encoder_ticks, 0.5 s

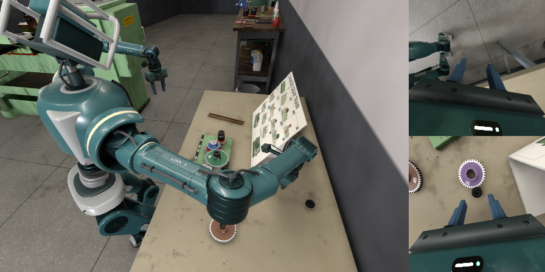R joints 104 76 -116 80 -70 84 -114, 411 -480 69, -11 25 -96, 91 42 0, 49. L joints 119 61 -122 112 -79 80 -44, 419 292 132, 0 0 -100, 100 0 0, 46. Torso joints 392. Base. Camera -33 -674 687, 47 59 -66, 77 -64 -3
3226,2918,730,2963,1253,3007,745,49,3406,2742,665,3320,1149,2958,1546,46,392,0,0,2048

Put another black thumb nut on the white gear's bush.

3197,2918,724,2981,1245,2964,754,50,3406,2742,665,3320,1149,2958,1545,46,392,0,0,2048
